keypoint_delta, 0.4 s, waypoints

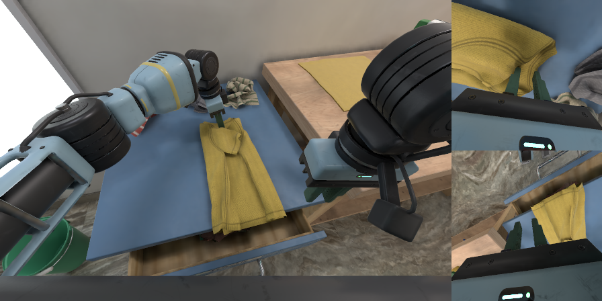R 163 287 128, 0 100 0, -100 0 1, 22. L -20 426 460, 21 98 0, -25 5 97, 26. Base. Head 0 52. Camera 568, 0 79 62, 100 0 0

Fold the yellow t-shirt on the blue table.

R500500500 L500506500500501500500501500 B500500500
